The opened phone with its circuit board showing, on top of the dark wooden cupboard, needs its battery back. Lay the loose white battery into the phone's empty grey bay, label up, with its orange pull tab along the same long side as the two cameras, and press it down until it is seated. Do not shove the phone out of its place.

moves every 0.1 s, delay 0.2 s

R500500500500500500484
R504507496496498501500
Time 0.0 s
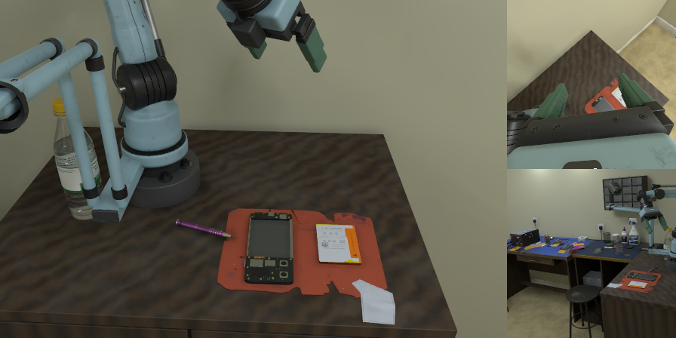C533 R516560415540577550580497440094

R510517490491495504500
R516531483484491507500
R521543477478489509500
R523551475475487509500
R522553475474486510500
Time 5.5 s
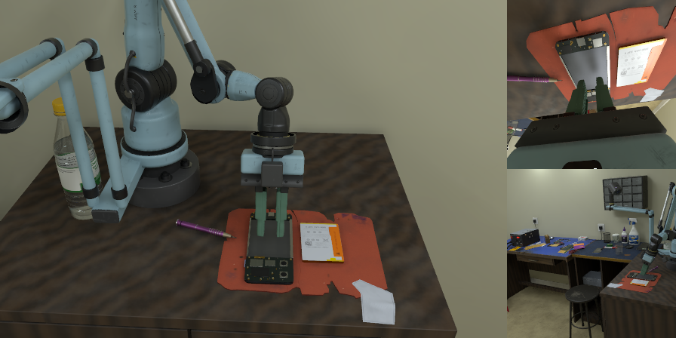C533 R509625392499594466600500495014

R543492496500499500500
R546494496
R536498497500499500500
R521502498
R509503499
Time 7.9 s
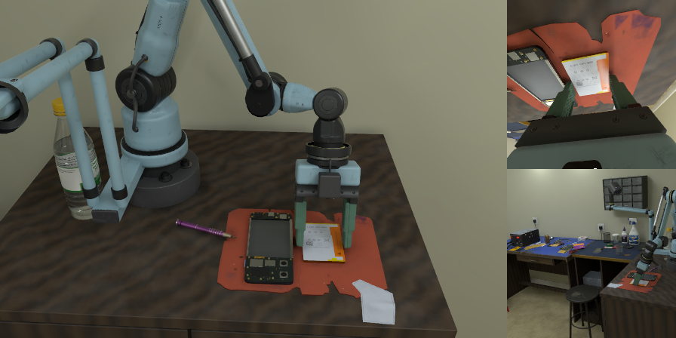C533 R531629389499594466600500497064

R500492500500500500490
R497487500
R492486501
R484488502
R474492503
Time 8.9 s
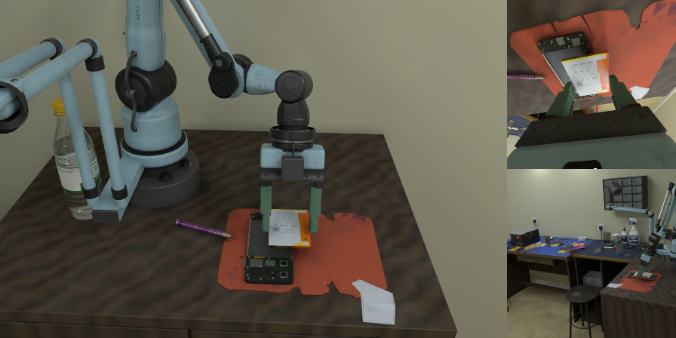C533 R515622391499594466600500496064

R491506501
R497504500
hold
hold
hold
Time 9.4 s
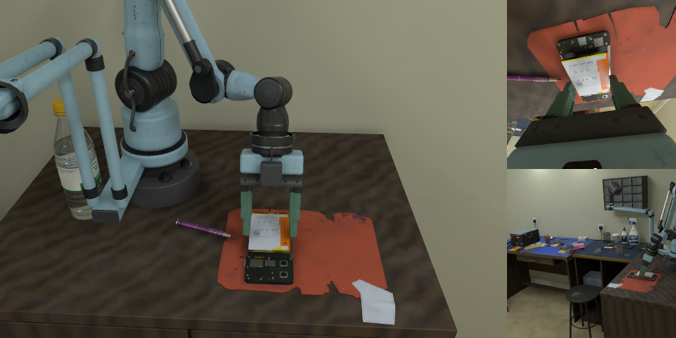C533 R509625391499594466600500496064

R500502501
R500505501
R500506501
R501505500
hold
R500501500
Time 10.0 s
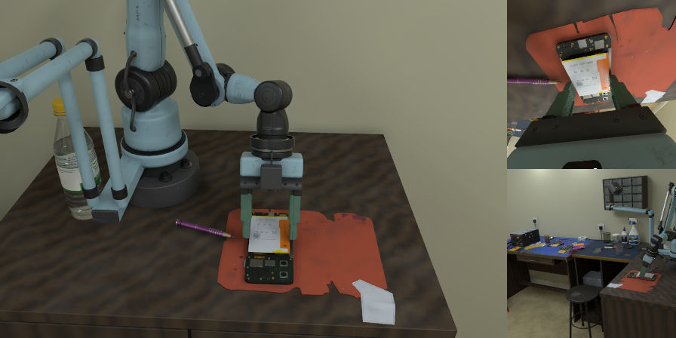C533 R509627392499594466600500496064

hold
R500501500
hold
R500500500
hold
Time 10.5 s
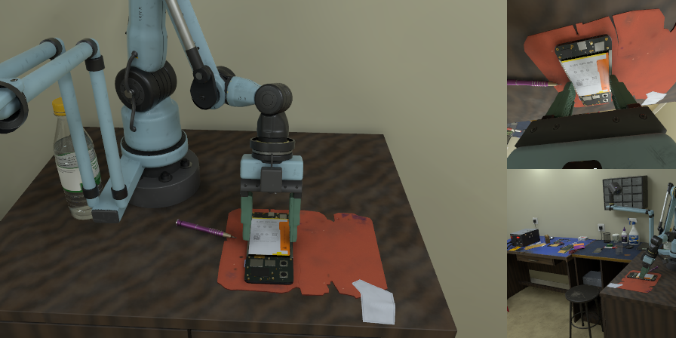C533 R509628392499594466600500496064

R500500500500500500510
R500500500500500500508
hold
hold
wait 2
R500498500
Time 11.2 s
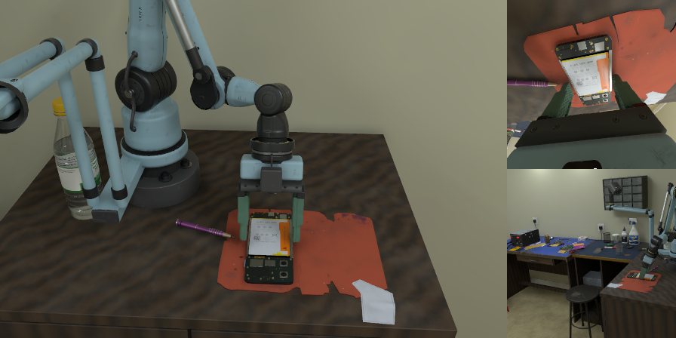C533 R509628392499594466600500496072

R500494500
R500493500
R500496500
hold
hold
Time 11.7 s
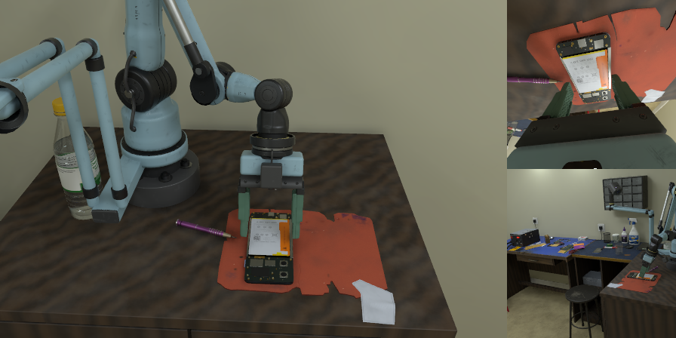C533 R509626392499594466600500496072

R500501500500500500460
R500501499500500500460
R500501499500500500460
R500501499
R500502499
R500502499500500500460
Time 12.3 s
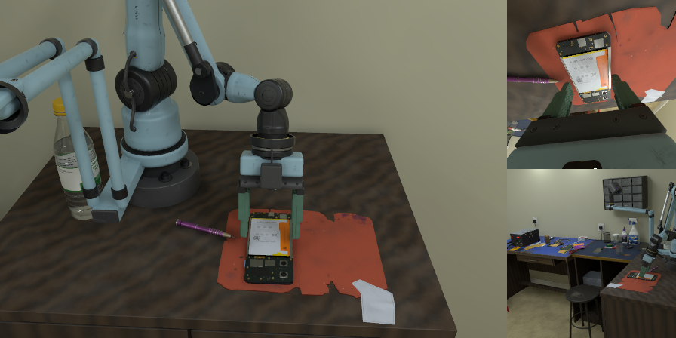C533 R509626391499594466600500496071

R500502500
R500503500
R500504500
R500505500
R500504500
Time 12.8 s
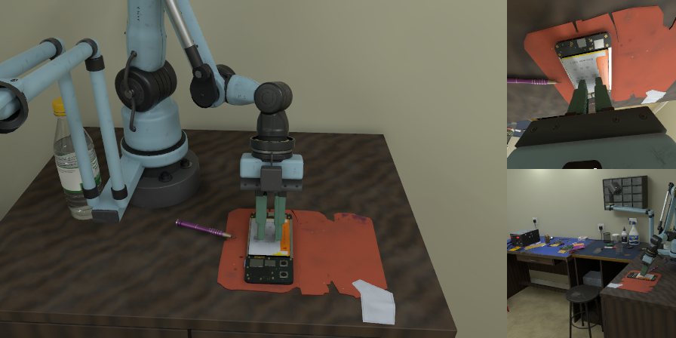C533 R509627391499594466600500496016

hold
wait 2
R500499501
R500494501
R500493500
hold
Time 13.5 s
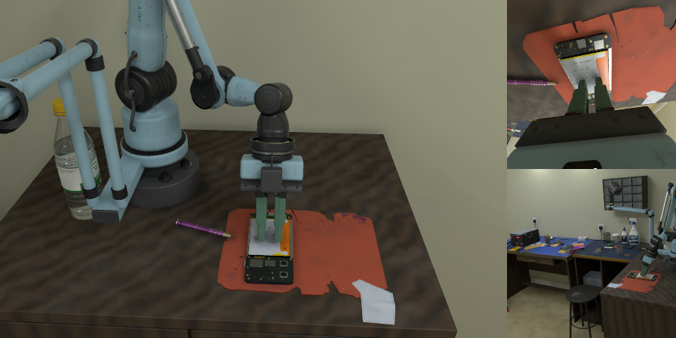C533 R509627391499594466600500496016

hold
hold
R500485501500500500540
R500470503500500500540
R500459506500500500540
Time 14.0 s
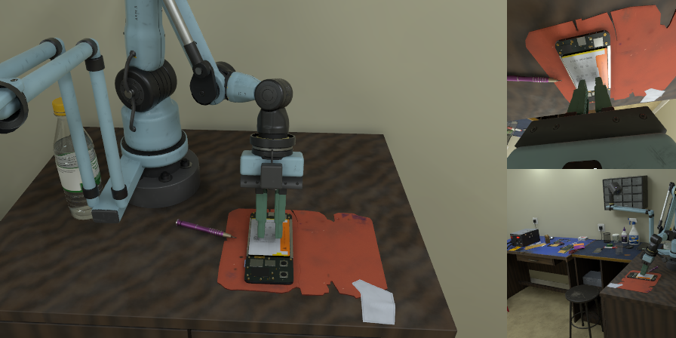C533 R509625391499594466600500496016

R501456508500500500540
R500459509500500500540
R500467508499500500540
R500480504499500500540
R500492502500500500536
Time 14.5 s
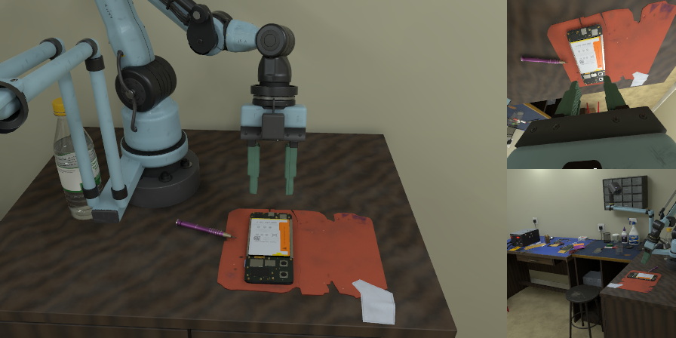C533 R509605395499594466600500496050

hold
R500500500
hold
hold
hold
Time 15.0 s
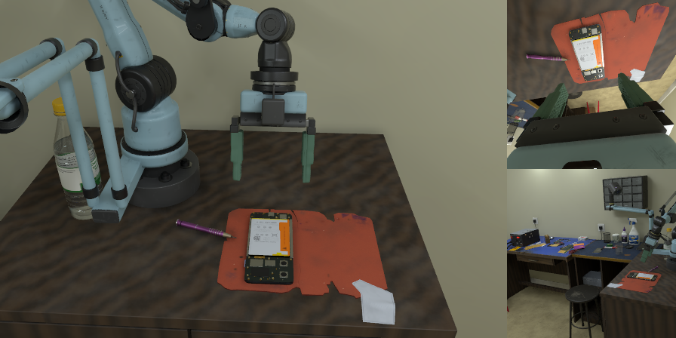C533 R509601396499594466600500496094

hold
hold
hold
hold
hold
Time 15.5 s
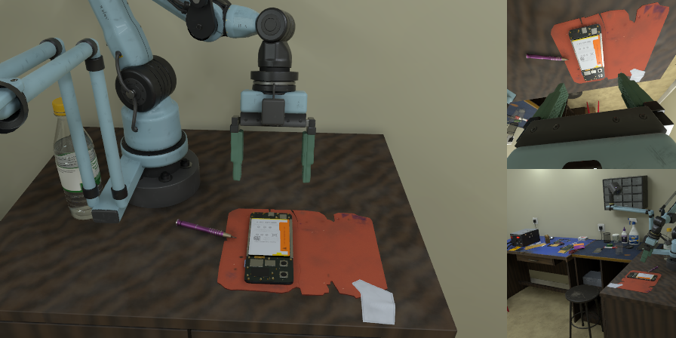C533 R509601396499594466600500496094

done
